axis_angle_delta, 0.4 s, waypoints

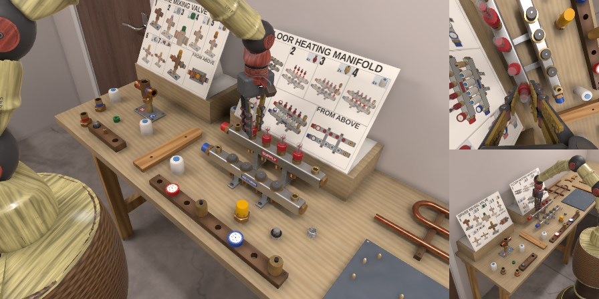R 592 -322 151, 0 0 -100, -75 66 0, 25. Base. Camera -201 -558 760, 70 29 -65, 38 -92 0

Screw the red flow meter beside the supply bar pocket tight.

position: 0.0 0.0 0.0; rotation: 0.01 -0.01 -1.00 57.2; gripper: 0.0
base: 0.0 0.0 0.0
